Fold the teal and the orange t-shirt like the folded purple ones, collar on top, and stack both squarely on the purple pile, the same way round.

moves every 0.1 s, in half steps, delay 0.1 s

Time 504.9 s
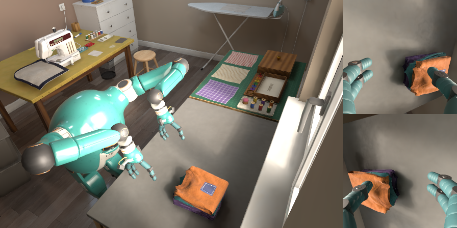C539 R461714417532593481420537547098t500442646i512557647m488557647e394637377 L494716477532593481577463449098t500558646i512443647m488443647e506660556

R486488488504500506500t500497499i500503499m500503499 L504486514504500506500t500503500i500497500m500497500e492488518
R486486488502500504500t500492499i500508499m500507499 L502486514504500506500t500508500i500492500m500492500
R488488490502500504500t500498500i500503500m500503500 L502490516504500506500t500503500i500497500m500497500
R488488490504500506500t500494500i500508500m500508500 L504490516502500504500t500506500i500493499m500493499
R488488488504500506500t500499500i500501500m500502500e484512488 L504488516502500504500t500503500i500498500m500498500
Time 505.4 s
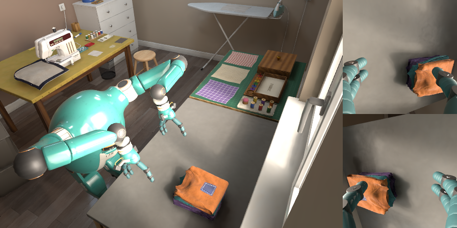C539 R457710414527595485418531548114t500434646i512565647m488565647e388639373 L494712482527595484579469447114t500566646i512435647m488435647e504658562

R486488488502502506500t500493500i500507500m500507500 L502486516504500506500t500506500i500492499m500492499
R486490488502502506500t500497500i500502500m500502500 L502488514504500506500t500502500i500498500m500498500
R490490490502500504500t500495501i500506500m500506500 L502492512t500505500i500494500m500494500
R494492492502500502500t500496500 L502494510502500502500t500504500
Ri500503500 L502496506502500502500t500504500
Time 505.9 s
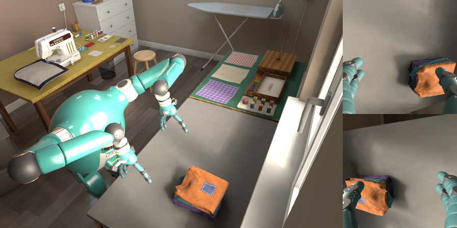C539 R454708411523596487417527549126t500427646i512572647m488572646e385641372 L495709485523596486580473447126t500573646i512427647m488427647e502657565

hold
hold
hold
hold
hold
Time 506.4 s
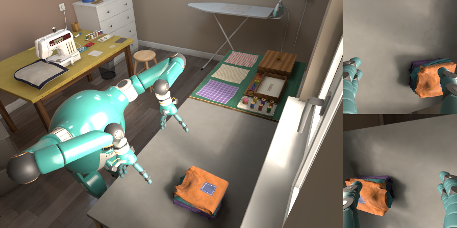C539 R454707411523596487417526549126t500425646i512574647m488574646e384641371 L495709486522597487581474447126t500575645i512426647m488426647e502657565

hold
hold
hold
hold
hold
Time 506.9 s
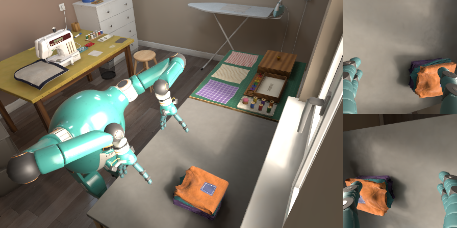C539 R454707411523596487417526549126t500425646i512574647m488574646e384641371 L495709486522597487581474447126t500575645i512426647m488426647e502657565

done
